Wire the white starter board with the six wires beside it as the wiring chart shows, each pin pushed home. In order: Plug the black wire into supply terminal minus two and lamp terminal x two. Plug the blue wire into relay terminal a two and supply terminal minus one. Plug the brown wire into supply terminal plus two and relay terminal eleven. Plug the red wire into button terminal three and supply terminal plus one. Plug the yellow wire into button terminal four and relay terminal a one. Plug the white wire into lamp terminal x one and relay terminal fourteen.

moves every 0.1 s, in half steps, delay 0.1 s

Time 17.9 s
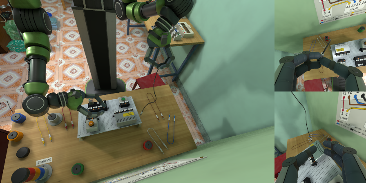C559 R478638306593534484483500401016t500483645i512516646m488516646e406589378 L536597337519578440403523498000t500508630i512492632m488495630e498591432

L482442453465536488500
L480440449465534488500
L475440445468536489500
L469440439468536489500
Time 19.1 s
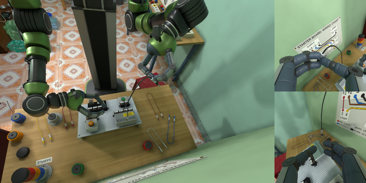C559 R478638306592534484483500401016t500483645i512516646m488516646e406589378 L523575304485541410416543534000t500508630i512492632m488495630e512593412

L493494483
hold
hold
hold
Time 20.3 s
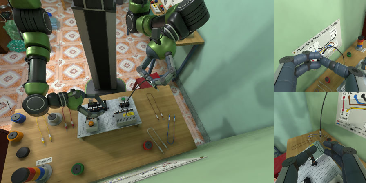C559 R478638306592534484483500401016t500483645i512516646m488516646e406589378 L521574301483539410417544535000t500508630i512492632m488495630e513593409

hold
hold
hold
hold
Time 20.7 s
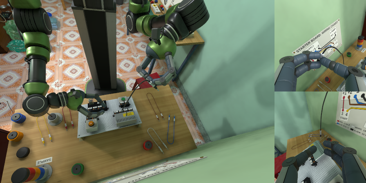C559 R478638306592534484483500401016t500483645i512516646m488516646e406589378 L521574301483539410417544535000t500508630i512492632m488495630e513593409

hold
hold
hold
hold
hold
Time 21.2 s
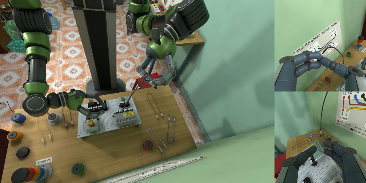C559 R478638306592534484483500401016t500483645i512516646m488516646e406589378 L521574301483539410417544535000t500508630i512492632m488495630e513593409

hold
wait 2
R507492484497506499500
R518488467496516498500
R531488454497528495500
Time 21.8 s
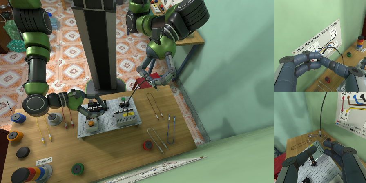C559 R478637305592534482481499402016t500483645i512516646m488516646e406589378 L521574301483539410417544535000t500508630i512492632m488495630e513593409

R540498458501536495500
R539522500510536494500
R532546551518532494500
R517564597522524494500
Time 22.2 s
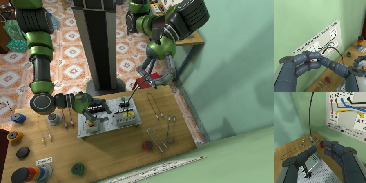C559 R485638300588532466464502407016t500483645i512516646m488516646e407589379 L521574301483539410417544535000t500508630i512492632m488495630e513593409

R508568618523516496500
R509564627522514499500
R519554616519516501500
R543524565512522500500
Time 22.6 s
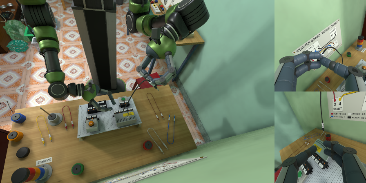C559 R487649318585535461454515412016t500483645i512516646m488516646e404593394 L521574301483539410417544535000t500508630i512492632m488495630e513593409

R566490506502528499500
R577456450495530499500
R576438421491528496500
R569426409490526494500
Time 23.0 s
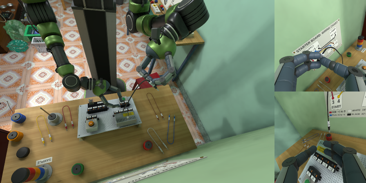C559 R497648319578536449441516421016t500483645i512516646m488516646e403593400 L521574301483539410417544535000t500508630i512492632m488495630e513593409

R564422407489524493500
R562416408489524490500
R560412409493526488500
R558412413498530485500
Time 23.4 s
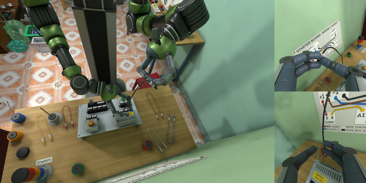C559 R508635302572529437431514429016t500483645i512516646m488516646e408592393 L521574301483539410417544535000t500508630i512492632m488495630e513593409

R552418419504532484500
R536448442514532485500
R516484472523532484500
R489532513532528488500
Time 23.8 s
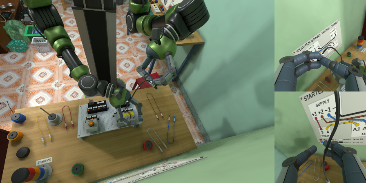C559 R516623289562526426421523442016t500483645i512516646m488516646e415590386 L522574301483539410417544535000t500508630i512492632m488495630e513593409

R468568544536522491500
R450590566536518495500
R445598576536514498500
R442598580533512501500
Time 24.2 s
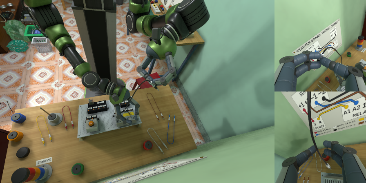C559 R511634296554538425417537459016t500483645i512516646m488516646e413591390 L522574301483539410417544535000t500508630i512492632m488495630e513593409

R439598582533512504500
R437596583531514505500
R434592582530516508500
R438582576529522511500
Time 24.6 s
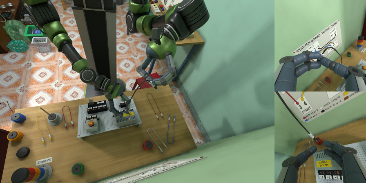C559 R502651309548553430413542473016t500483645i512516646m488516646e406593399 L521574301483539410417544535000t500508630i512492632m488495630e513593409

R447568561528530512500
R474534531523538512500
R504498500516542512500
R537458476511544507500
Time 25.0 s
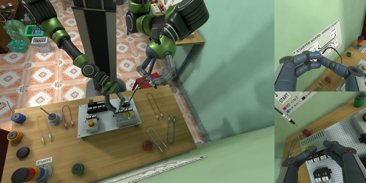C559 R494661318532566432408539495016t500483645i512516646m488516646e400593405 L521574301483539410417544535000t500508630i512492632m488495630e513593409

R560428465505544501500
R569416471507542496500
R565418485509538492500
R551436500511530491500
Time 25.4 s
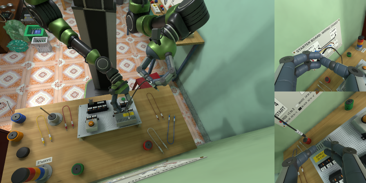C559 R503651312514569429409538519016t500483645i512516646m488516646e408593400 L522574301483539410417544535000t500508630i512492632m488495630e513593409

R535456508509520492500
R517476509506512494500
hold
hold
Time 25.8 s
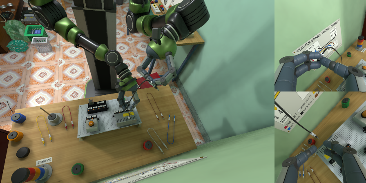C559 R509644313509573432414540531016t500483645i512516646m488516646e414592397 L522574301483539410417544535000t500508630i512492632m488495630e513593409

hold
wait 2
R503498501500506500500
R506498499501514502500
R514498496502526503500
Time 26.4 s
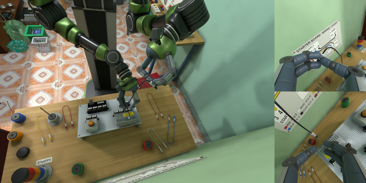C559 R509644313509573432415540533016t500483645i512516646m488516646e415592397 L522574301483539410417544535000t500508630i512492632m488495630e513593409

R518500494502536503500
R524500493502544503500
R525500492503546505500
R526498494503548505500
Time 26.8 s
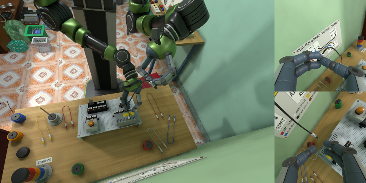C559 R511644312495574432421539548016t500483645i512516646m488516646e424590394 L521574301483539410417544535000t500508630i512492632m488495630e513593409

R525498495503548505500
R523496496503544505500
R518496494502540503500
R514496496504530502500
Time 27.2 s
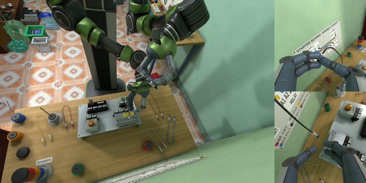C559 R515644310476574438435535568016t500483645i512516646m488516646e441582388 L522574301483539410417544535000t500508630i512492632m488495630e513593409

R508496498501522502500
hold
hold
hold
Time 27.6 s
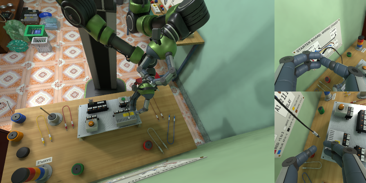C559 R517644310466574443446534577016t500483645i512516646m488516646e452575384 L522574301483539410417544535000t500508630i512492632m488495630e513593409

hold
hold
hold
R491500489
